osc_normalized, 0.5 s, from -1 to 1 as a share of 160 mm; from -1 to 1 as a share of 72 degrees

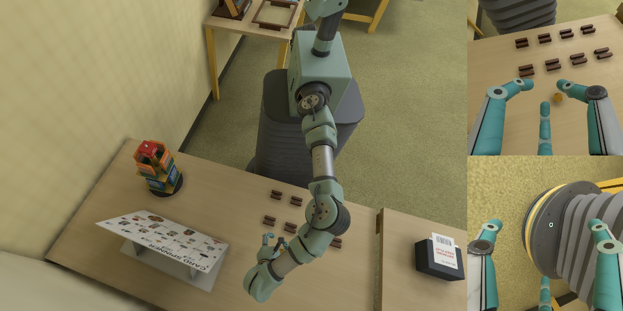R -78 -313 407, -12 48 -87, 42 82 39, 142, tips 0 -82 147, 71 41 147, -71 41 147. L 136 592 861, -32 -65 -69, -94 11 33, 43, tips 0 30 146, 26 -15 147, -26 -15 147. Base. Camera 270 813 1820, 5 -53 -85, -100 -7 -1

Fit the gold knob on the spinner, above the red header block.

[0.000, 0.000, 0.000, 0.000, 0.000, 0.000, -1.00, 0.000, 0.000, 0.000, 0.000, 0.000, 0.000, 0.000, 0.000, 0.000, -0.103, 0.096, -0.217, 0.193, 0.396, 0.386, 0.38, 0.000, 0.000, 0.000, 0.000, 0.000, 0.000, 0.000, 0.000, 0.000, 0.000, 0.000, 0.000]
